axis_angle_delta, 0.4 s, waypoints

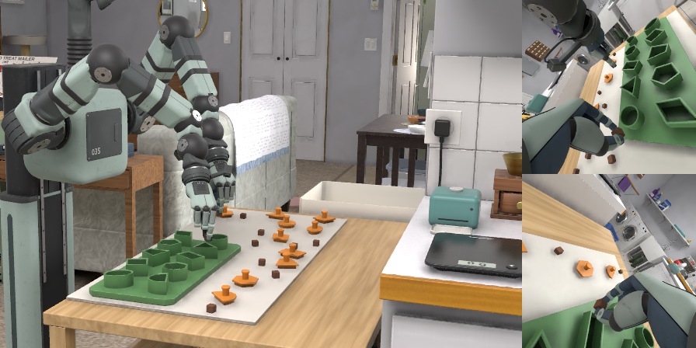R 560 -188 857, 0 0 -100, 70 -72 0, 3, tips 13 28 104, 14 50 105, 6 37 54, -8 35 48. L 476 4 868, -1 0 -100, -80 61 0, 4, tips 13 -27 105, 13 -49 106, 6 -38 53, -9 -36 47. Base. Camera 1435 -1622 1305, -45 87 -18, 89 46 2

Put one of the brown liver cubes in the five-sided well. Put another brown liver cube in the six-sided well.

right position: -1.5 -7.8 -1.0; rotation: -0.02 -0.01 -1.00 13.9; gripper: 0.1; thumb: 0.1 1.0 -0.3; index: 0.1 -1.0 -0.3; middle: 0.0 0.1 -0.1; ring: 0.0 0.0 0.0
left position: -4.0 -11.1 -1.3; rotation: -0.02 0.00 -1.00 21.0; gripper: 0.0; thumb: 0.1 -1.2 -0.3; index: 0.2 1.2 -0.4; middle: 0.0 0.0 0.0; ring: 0.0 0.1 0.1
base: 0.0 -0.1 0.0
